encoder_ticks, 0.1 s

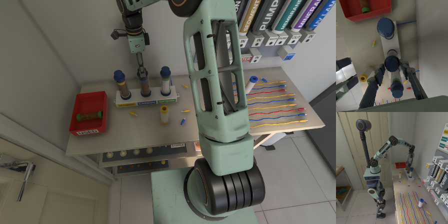R joints -4 41 22 79 -16 63 113, 580 175 230, -1 0 -100, 100 8 -1, 50. Torso joints 438. Base. Head -8 57. Camera -10 126 741, 54 -7 -84, -13 -99 0
2003,2519,2295,2947,1866,2766,3339,50,438,0,0,2048,1962,2696

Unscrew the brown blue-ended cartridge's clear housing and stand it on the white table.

1984,2516,2263,2946,1891,2762,3516,10,438,0,0,2048,1962,2696
